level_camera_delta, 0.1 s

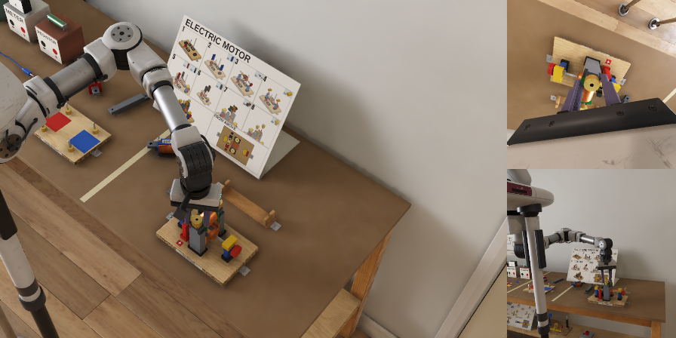R -67 1328 925, 1 100 0, -99 1 13, 35. Base. Camera 2277, 4 77 63, 100 -5 0

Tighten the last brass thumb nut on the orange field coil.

R500500500500436500500
